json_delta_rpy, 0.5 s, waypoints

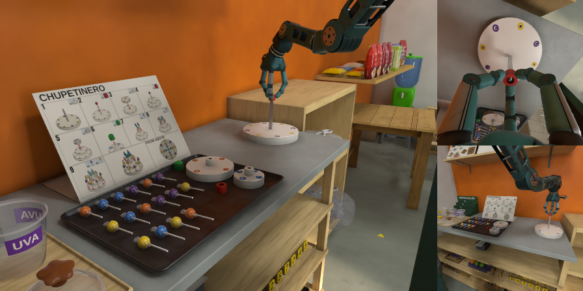R 641 -77 991, 0 0 -100, -99 -16 0, 21, tips 0 -19 152, 17 10 152, -16 10 153. Base. Camera -361 793 1237, 80 -50 -33, -53 -85 -1

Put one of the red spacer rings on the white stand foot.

{"arm": {"position": {"x": 0.1, "y": -0.1, "z": -23.5}, "rotation": {"roll": 0.0, "pitch": -0.1, "yaw": 0.0}, "grip": 0.05, "thumb": {"thumb_x": 0.0, "thumb_y": 5.2, "thumb_z": -2.0}, "index": {"index_x": -8.0, "index_y": -4.4, "index_z": -3.8}, "middle": {"middle_x": 7.0, "middle_y": -6.0, "middle_z": -3.4}}}
